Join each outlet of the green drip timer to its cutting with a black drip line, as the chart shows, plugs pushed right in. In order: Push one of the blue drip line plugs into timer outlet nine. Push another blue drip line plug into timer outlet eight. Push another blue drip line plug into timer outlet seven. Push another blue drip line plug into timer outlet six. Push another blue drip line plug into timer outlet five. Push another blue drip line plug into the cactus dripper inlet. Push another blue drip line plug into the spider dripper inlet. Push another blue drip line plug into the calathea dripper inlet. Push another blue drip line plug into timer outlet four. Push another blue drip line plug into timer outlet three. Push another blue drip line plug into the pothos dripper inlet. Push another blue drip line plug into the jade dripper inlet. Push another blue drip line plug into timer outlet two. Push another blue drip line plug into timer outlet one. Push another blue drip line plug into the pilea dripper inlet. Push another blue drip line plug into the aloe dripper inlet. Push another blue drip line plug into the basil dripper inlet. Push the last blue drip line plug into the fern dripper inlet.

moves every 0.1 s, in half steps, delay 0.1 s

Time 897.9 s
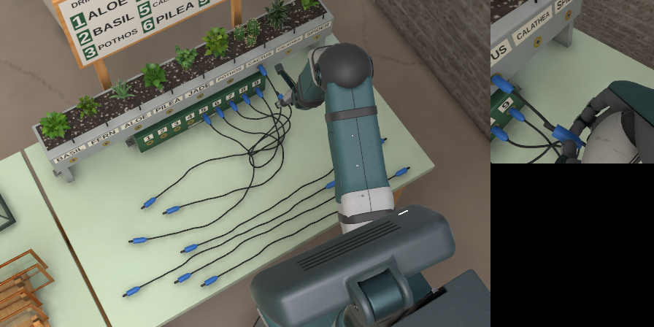C565 R524886474441580506568546556000t519536606i518558607m507545563e543752413

R600508593498522499500
R597510594500520500500
R592512596500518500500
R582514598499516502500
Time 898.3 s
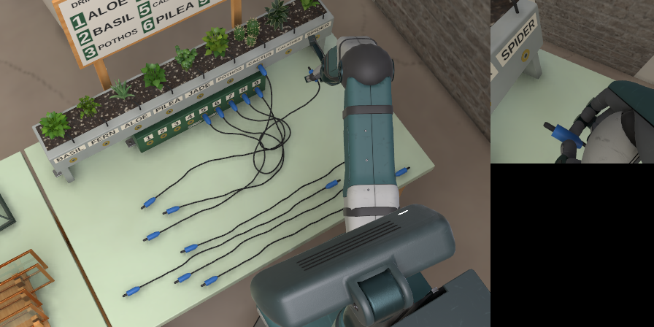C565 R545888494442580515577548543000t519536606i518558607m507545563e554762418

R541512590
R496512573500500500500
R479506550
R485502528503496499500
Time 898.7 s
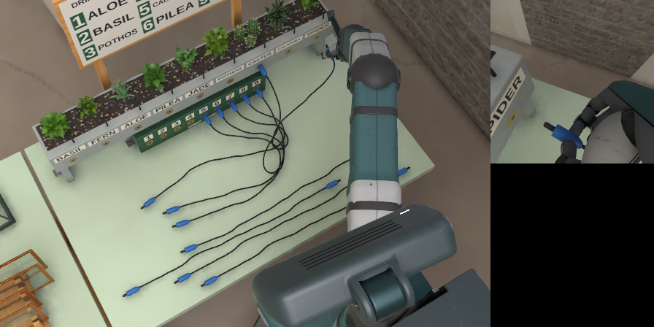C565 R554890512442580517579549538000t519536606i518558607m507545563e559777423

R494498513t502516491i504485490
Rt501515492i503485491
Rt501511494i503489493m500501499
Rt500507497i501493496
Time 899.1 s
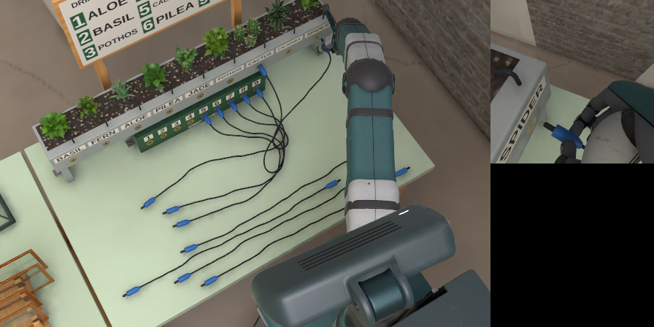C565 R552890516442580517578548539001t519536606i518558607m507545563e558781423

Rt500506497
R497502501497500501500
R494504504489496499500
R490504506486494498500
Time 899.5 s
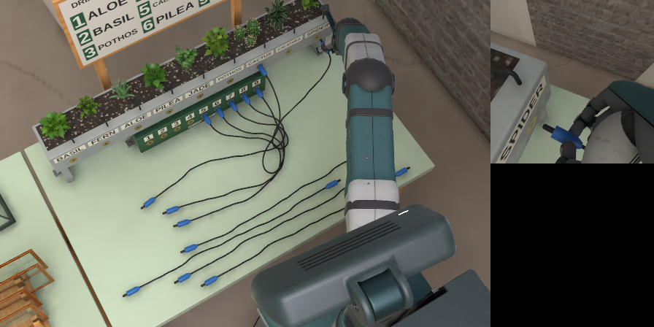C565 R551891516442580517578548539002t518535606i518558607m507546562e558781423

R490502511489496499500
R490500511
R492498512t501508496m500499501
R492496512
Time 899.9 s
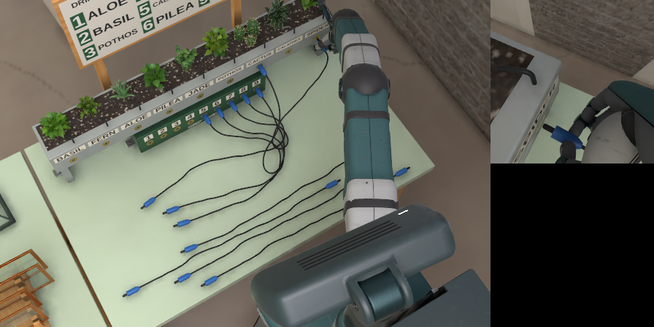C565 R549891517442581509578551537002t519534606i518558607m507546562e557787424

hold
R498498504
Rt501510495i502491495
Rt501512494i502489494
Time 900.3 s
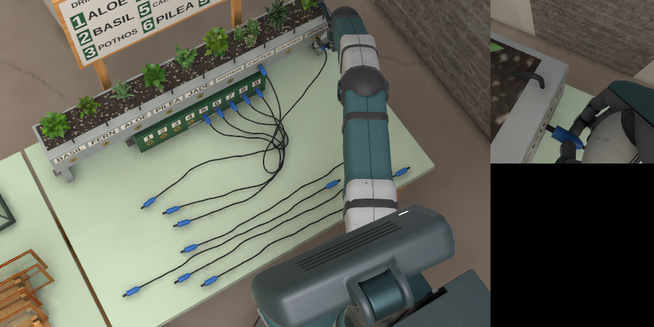C565 R549891519442581509577551537002t519535606i518558607m507545563e556789424

R497500505t502515492i503487492
R493498510t502516492i503486491
R491496514t502517491i503485490
R492498516
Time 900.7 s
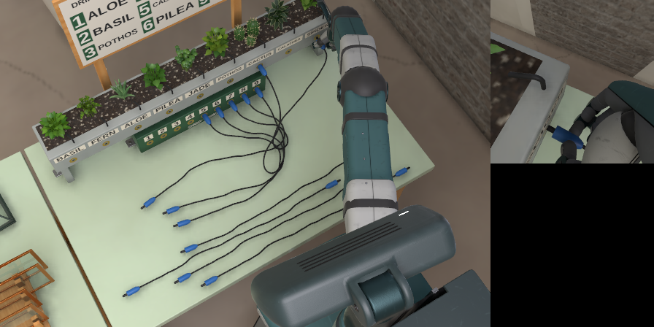C565 R548891520442581509577551537001t518536606i518558607m507545563e556791424

R490498517t503516491
R484496515
R484494515
R491498514
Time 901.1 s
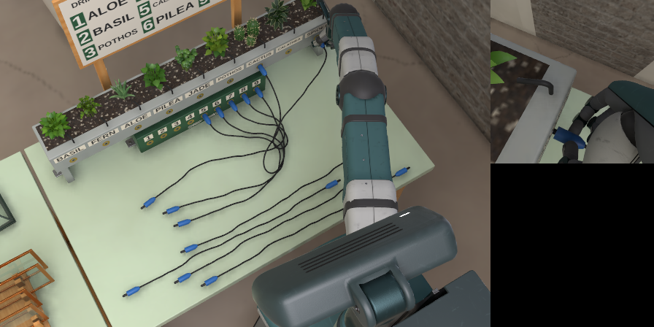C565 R548891521442581509577551537000t517536605i519558607m507545563e556793424

R497498512t503516491
R497498505
R498498499
hold
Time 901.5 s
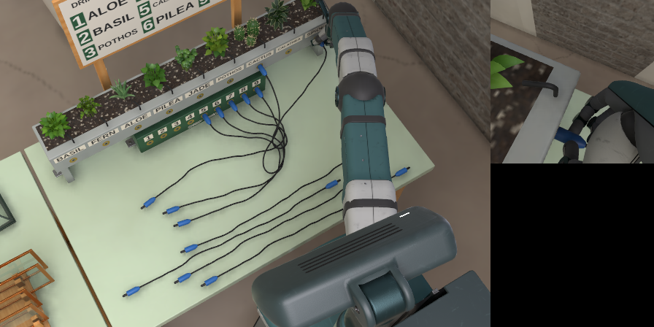C565 R547891522442581509577551537000t516536605i519558607m507545563e556793424

hold
R497498501t503513492i502486492
R499500502500500500500t501506497i500494497
R500500500t500499500i501500500
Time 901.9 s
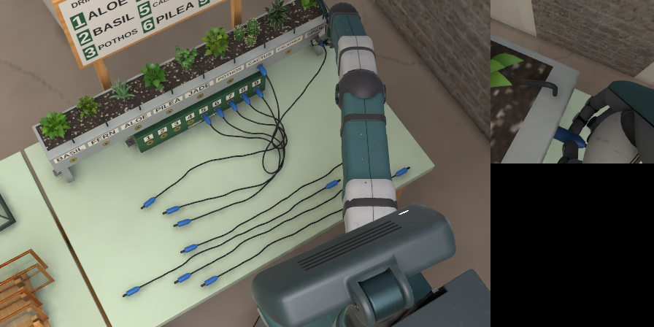C565 R547891521442581509577551537000t517536605i518558607m507545563e556793424

R502498496t500497501i500503500
R508486484503498499500t500495501i500505500
R510472465507496499500t500492501i499508500m500499504
R493464435511488496500i499507500m500498507
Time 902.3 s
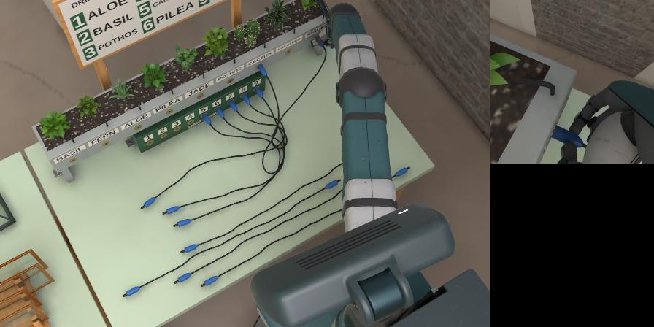C565 R548889519442581510577550539007t517532606i519563608m507545563e556784424

R469468406513480495500m500498507
R449478392514476493500i499501500m500500506
R439490391512474494500i499499500m500501505
R431498394510474494500
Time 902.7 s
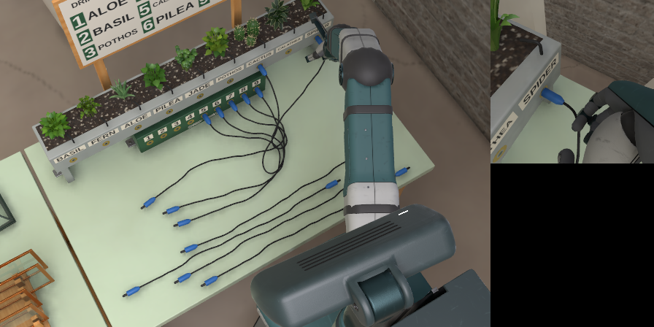C565 R543883503444582511574544552014t517527607i518568608m507543570e554764419

R425502396509472495500i500499500
R420504398511472496500
R419506400511472496500
R419510400511470496500
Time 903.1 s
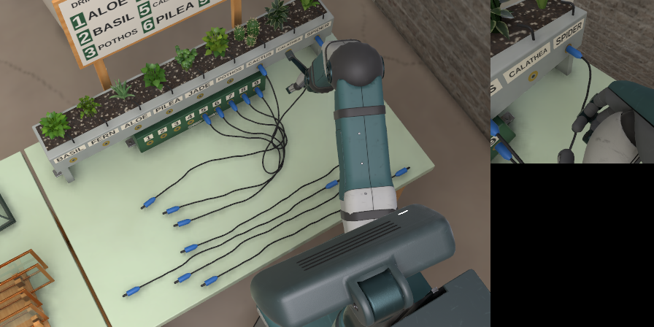C565 R528883481445583507563536569014t517526607i517567608m507544574e546753413

R417514399511468496500
R416516401512468497500
R416518401512466497500
R416520401512466497500
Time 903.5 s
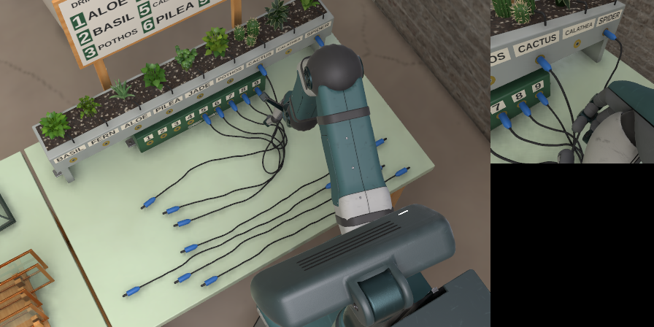C565 R512886461447585502547527584014t517526607i517567608m507544574e536750410

R416524401512466499500
R415528403512464499500
R416530405512462499500
R416532405512462499500
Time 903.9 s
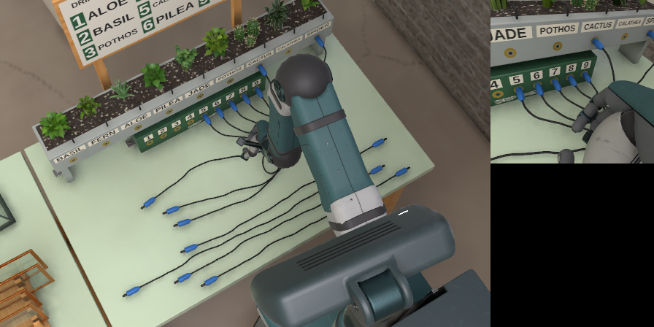C565 R494891438449586496520517596014t517526607i517567608m507544574e518756406

R416536405511462501500
R420540407513462502500
R423544410513462502500
R428550419512464503500
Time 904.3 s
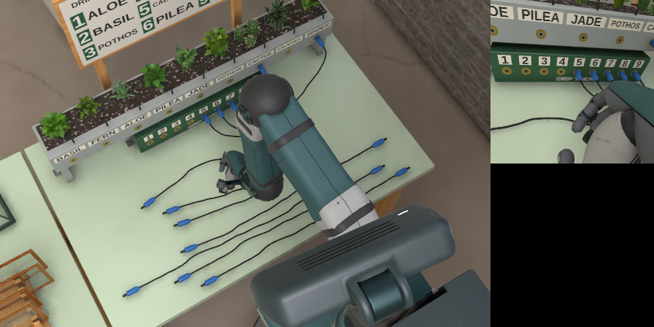C565 R479898421452587491496509600014t517526607i517567608m507544574e506763402

R434554429512468503500
R448556447510476502500
R464554463507482503500
R480536482
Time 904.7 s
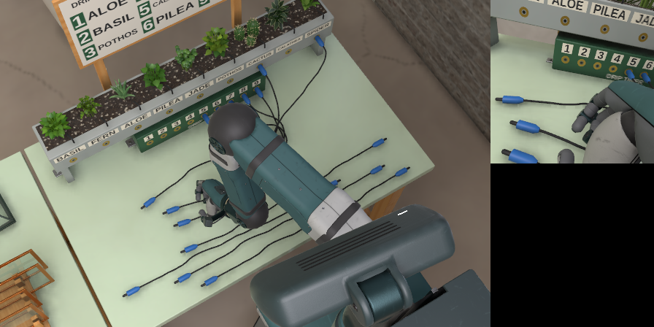C565 R466910406453588487472499596014t517526607i517567608m507544574e491780394

hold
R498502499
R500500500500500500500
R498502499
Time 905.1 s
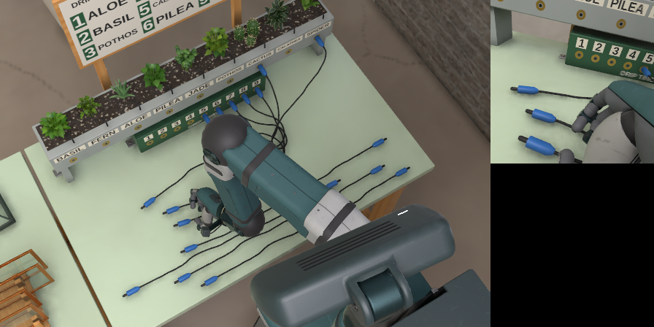C565 R464914405453587487470498595014t517526607i517567608m507544574e490783394

R480512491500494500500
R460526481500490500500
R464534483500492500500
R480532491500496500500
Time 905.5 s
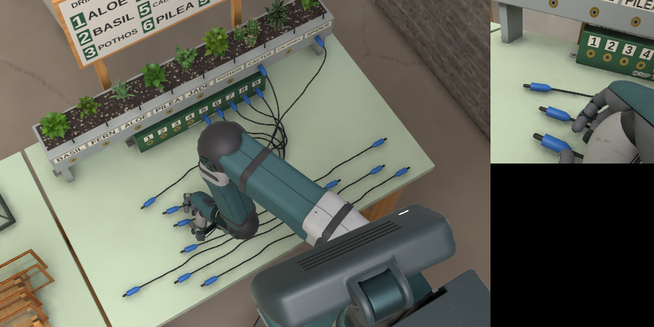C565 R458918402454587484465498594014t517526607i517567608m507544574e487787390

R495520497
hold
hold
R500504500
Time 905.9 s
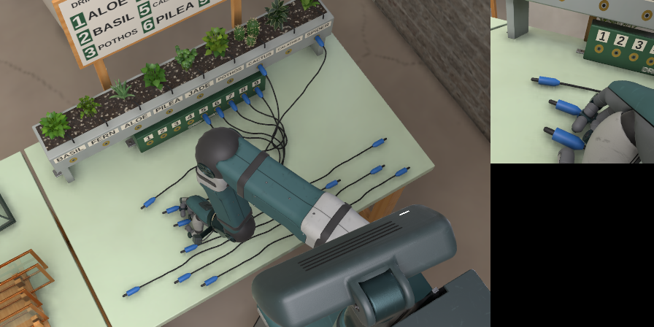C565 R457920401454587484465498594013t518527606i517567608m507544574e487789390

R500504500t500501501i500498500
Rt500504501i500495500
hold
Ri501495500
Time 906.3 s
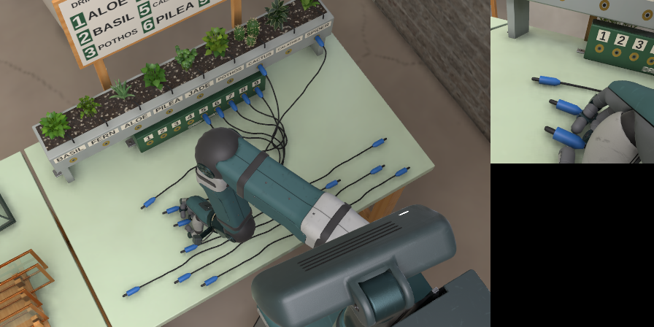C565 R457920401454587484465499594009t518530606i518563608m507544574e487789390

Rt500502500i501495500
Rt500502500i501495500
Rt499498500i500495500
Ri500495500
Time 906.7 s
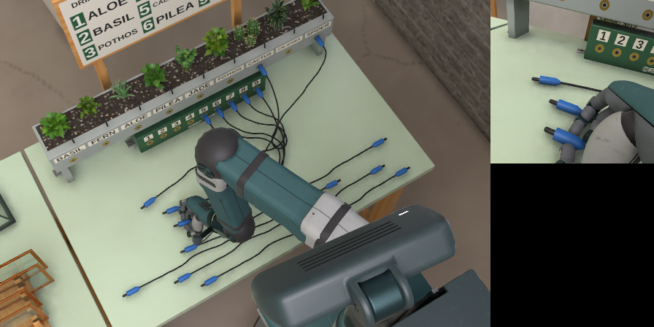C565 R457921401454587484465498594005t519531606i519558608m507544574e487789390

Rt499501500i500499499
Rt500509497i501494496m500500498
Rt501516494i502489493m500500497
Rt501518492i503486491m500500497
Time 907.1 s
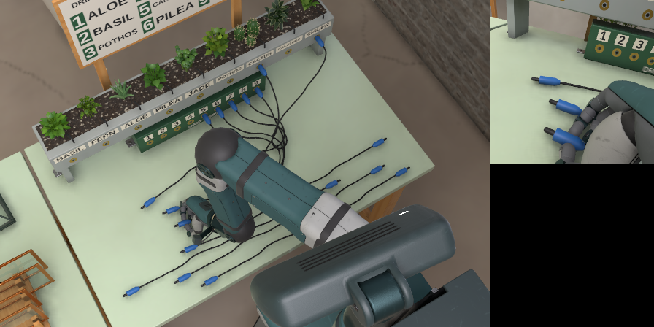C565 R457921401454587484465498594003t519533605i519556607m507544573e487789390

Rt501516492m500500497
R503482504500502500500t501517492i503484491m500500497
R504454506496504500500m500500497
R510420516489512499500t501514493i503486492m500500497
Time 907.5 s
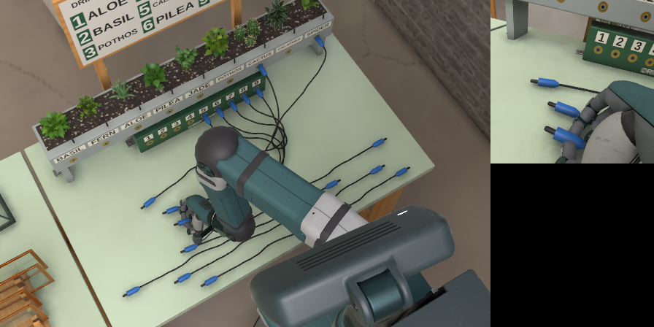C565 R458918402454587484465499594001t518534605i519557607m507544569e487788390

R518392526479522497500t501510495i502489494m500500497
R530384540471534495500t501508496i502491495m500500497
R541390555467542495500t501510495i501489494m500500497
R555412570469548496500t501512493i499488492m500500497
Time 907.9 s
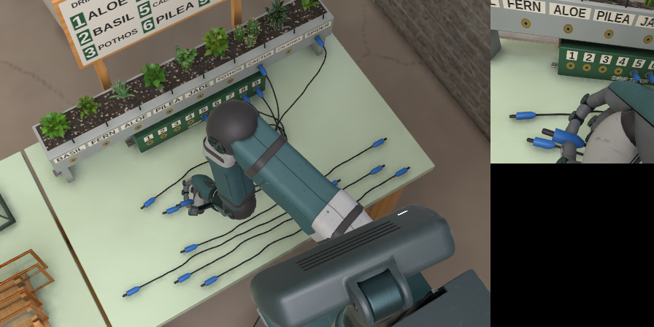C565 R463894410451585479488517598001t518534606i520557608m507544565e497758391

R570436586470552497500t502514492i502486491m500501498
R580462598473554496500t502516490i503485490
R586480605475554497500t502517490i503484490
R589492606478552499500
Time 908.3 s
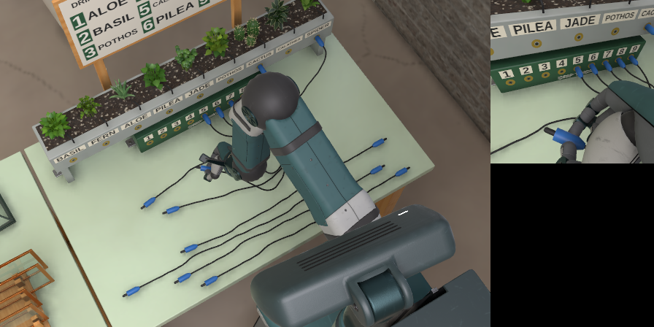C565 R476885426445582482520534592001t518534606i519557608m507545563e509747394

R591498607483548499500
R594504606485544499500i503484489
R597506603487542498500
R600506602491540500500
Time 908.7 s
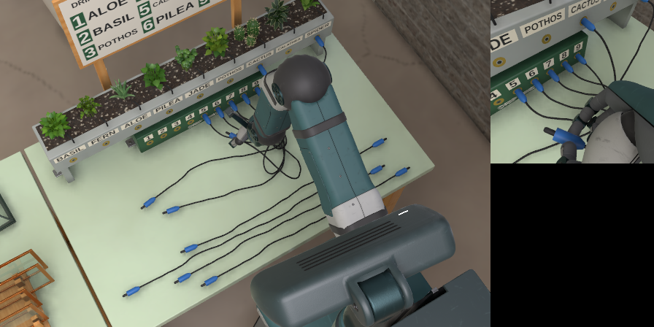C565 R493884447441580491549545575001t518534606i519556607m507545563e523746402

R600508602493536501500
R599510600494532499500
R597510599496530500500
R598510597497528501500
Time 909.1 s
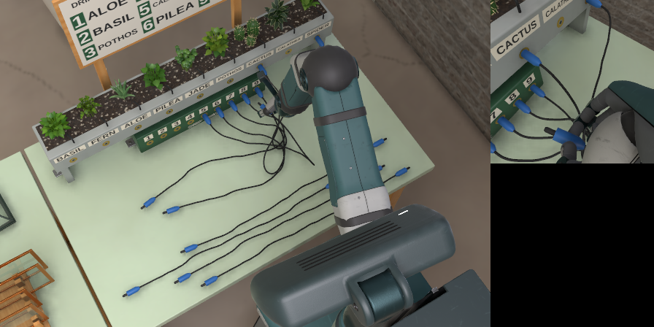C565 R513886468439579502566549557001t518534606i519556607m507545563e535751410

R595510598497526501500
R589512602497522501500
R581516605497520501500
R546516595
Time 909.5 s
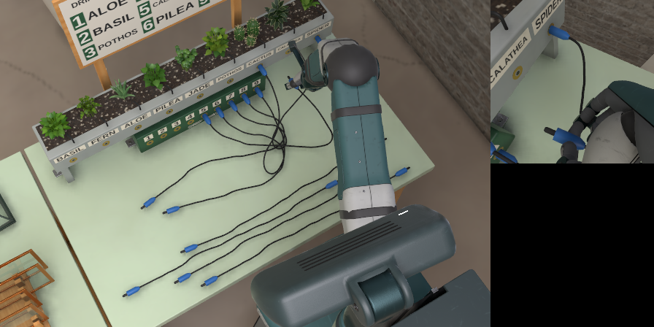C565 R531888489440579510574551543001t518534606i519556607m507545563e546759417

R502512576
R480506552502498501500
R484502530
R494500513
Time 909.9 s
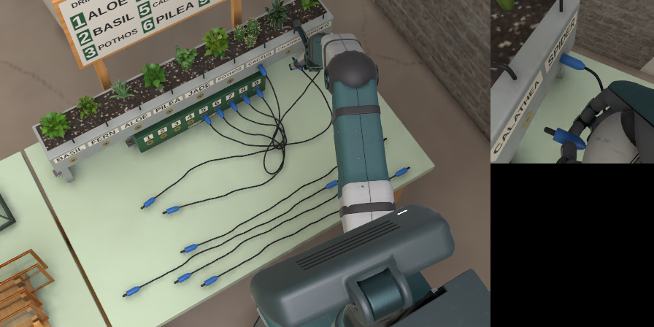C565 R532891504440579511575551541001t518534606i519556607m507545563e548772421

Rt503514492i503486492
Rt502510495i502490495m500501499
Rt502507496i502493496
Ri501493496
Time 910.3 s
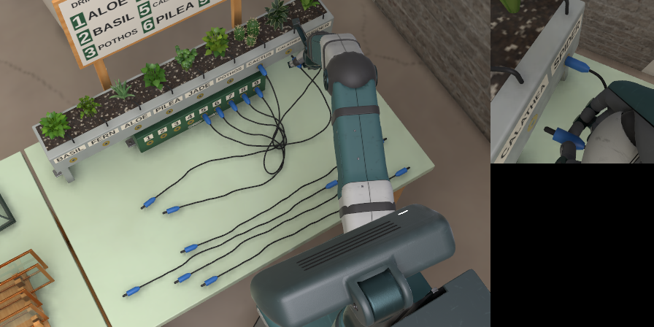C565 R532891504440579512575551542002t519534606i519557608m507545562e548772421

R499500502i501492496
R495500506499502502500
R490500511497504501500
R490500513497504501500
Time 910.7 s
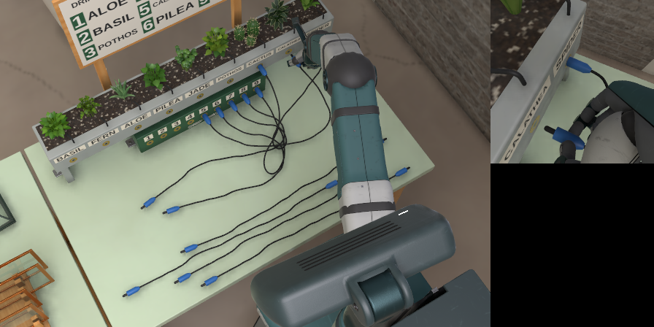C565 R531891505439579512575552541002t519534606i518557608m507546562e548773421

R491500514
R492500512
R492500512500500500500
hold
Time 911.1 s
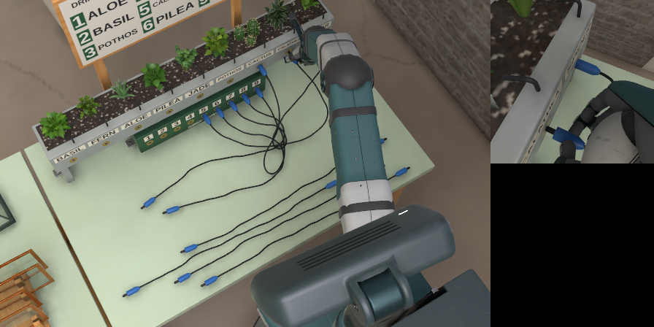C565 R529891507439578512575553539002t519534605i518557608m507546562e547775422

R497498505i502491495m500499501
Rt500509496i502489494
Rt501511495i503487492
Rt501514493i503485490
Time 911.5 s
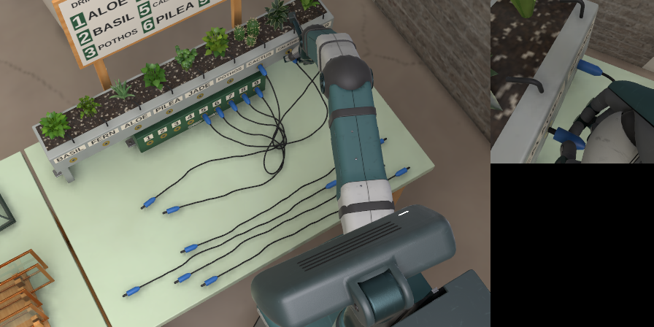C565 R529891508439578512575553539002t519534605i518557608m507545563e546776422

R494498508t502515492i504484489
R491498514t502516491i504483489
R490500517
R491500518
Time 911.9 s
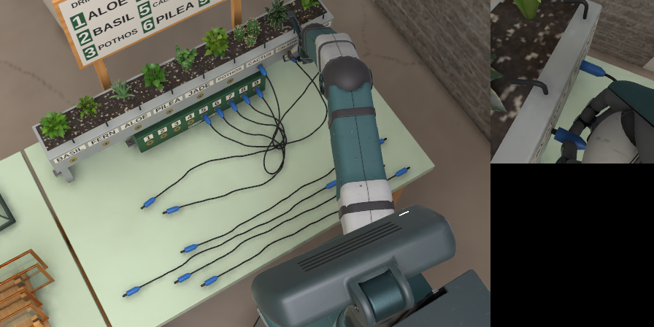C565 R528891509439578512575553539001t518535605i518557607m507545563e546778422

R488498516
R484494515502500501500
R490498513
R493498514
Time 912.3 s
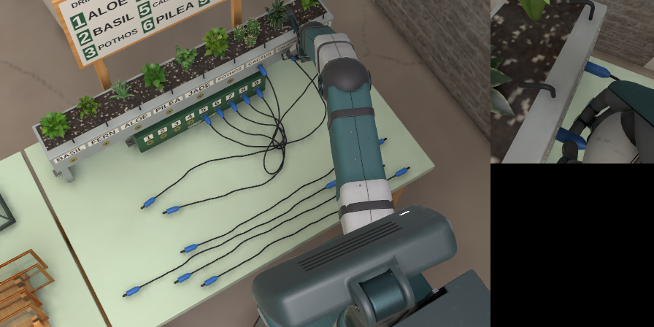C565 R527891510439578512575553538001t517535605i518557607m507545563e546779422

R496498509
R498496504
hold
R496496503
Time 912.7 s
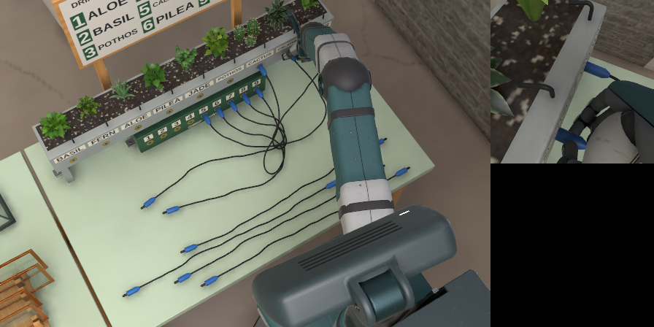C565 R527891510439578513575553539001t517535605i518557607m507545563e546778422

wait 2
R498498504t502512494i503487492
R499498502500500500500t500504498i501495498
R500498500t500499500i500501500
R504498497t500496501i500502500
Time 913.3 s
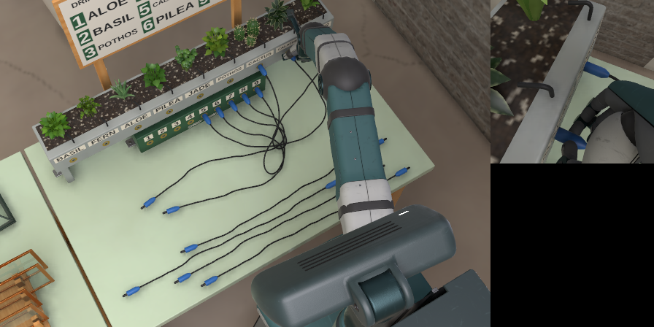C565 R527891510439578513575553538001t518535605i518558608m507545563e546778422

R516488490504492497500t500494501i500504500
R531476481506482492500t500492501i499509499m500499505
R552466469511468485500t500495501m500498507
R566466458515456478500i499505500m500498508
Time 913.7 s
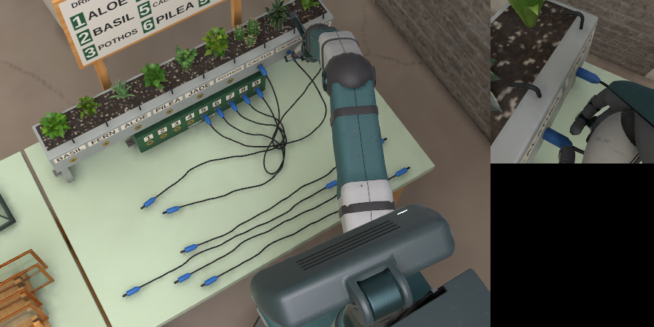C565 R534887506442581509573547550013t517527606i518567607m507544567e549770421

R570474449517448473500i500501500m499500506
R568484446516446470500i500499500m499501504
R566494445515446467500i500499500m500501503
R564500444514446465500
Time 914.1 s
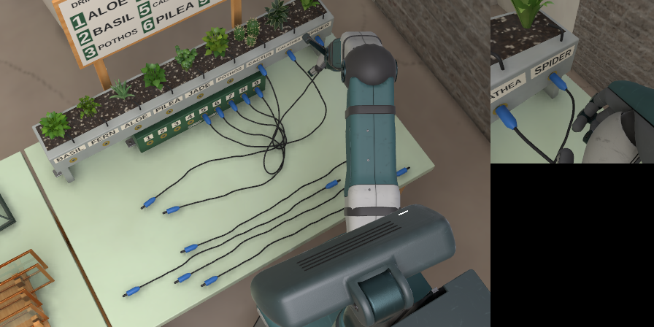C565 R549883495459591500555524580014t518527607i517567607m506543573e556758417

R562506443515448463500
R561512440514450460500
R562518439513450458500
R560522438512452457500
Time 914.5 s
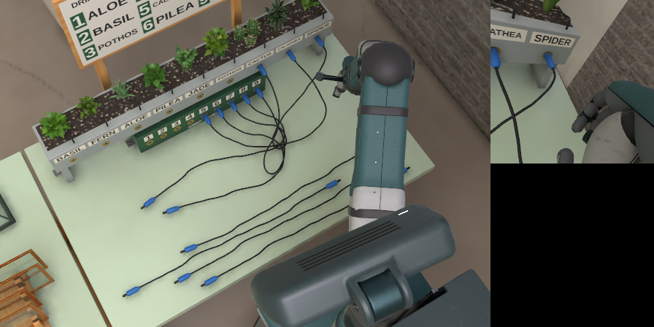C565 R561885484484599500530505595014t518527607i517567608m507544574e560754415

R563528437511454454500
R564536435510456451500
R565544433508458451500
R563552437506460450500
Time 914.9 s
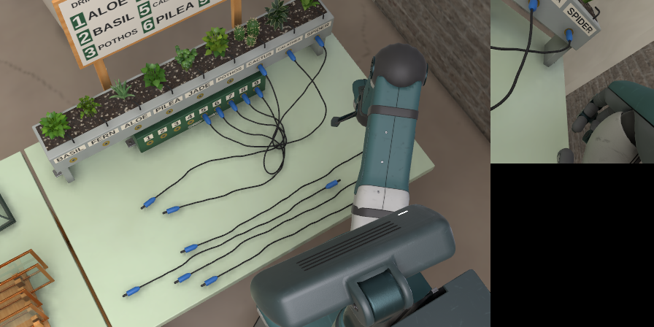C565 R575891470517598507496493600014t518527607i517567608m507544574e566755414

R555558449505464452500
R545560461504470458500
R532560475503476466500
R522554486500482476500
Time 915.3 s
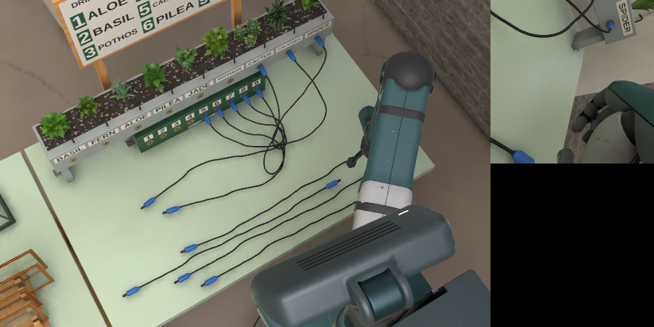C565 R586903461544588518470495595014t518527607i517567608m507544574e573766418

R512534494500490487500
R505512498
hold
hold
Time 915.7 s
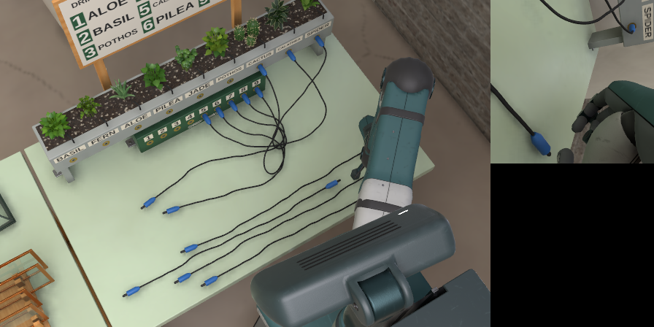C565 R589909460550584521464498593014t518527607i517567608m507544574e575775420

R502506501499510511500
R506514501499520522500
R508518502497526525500
R506520501496526527500
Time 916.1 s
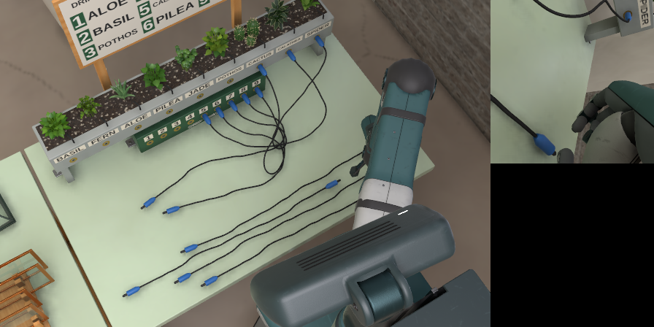C565 R589911460542590515475496597014t518527607i517567608m507544574e576776420

R505524503497528525500
R506528501497526525500
R506534501498520519500
R504536500498514513500
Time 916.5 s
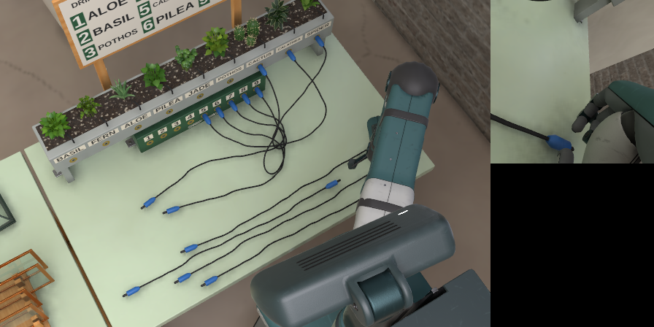C565 R590918460528596506494495600014t518527607i517567608m507544574e578780420

R500522500499508506500
hold
R500502500
hold
R500502500t501505500i501495500
hold
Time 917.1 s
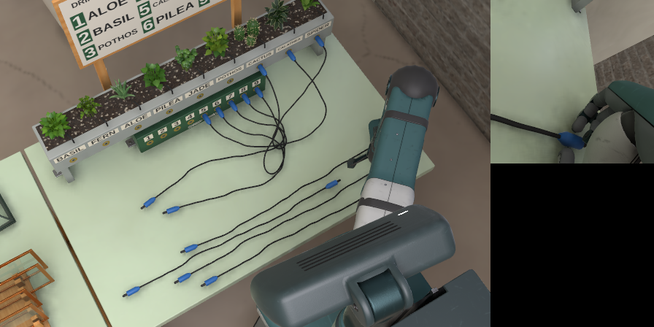C565 R590920460525597505498495600014t517527606i517567608m507544574e579782420

Ri501495500
Ri500495500
Ri500495500
Ri500495500
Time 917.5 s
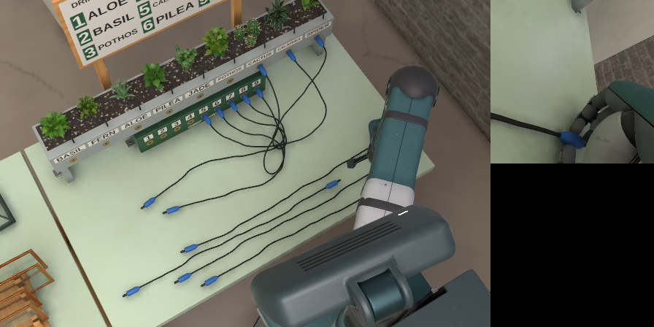C565 R590920460525597505498495600007t517531606i518562608m507544574e579782420

Rt501504498i501495497m500500499
Rt501511495i502490494m500500497
R500500500t502516491i503486490
R500488500t501513494i502488493m500500497
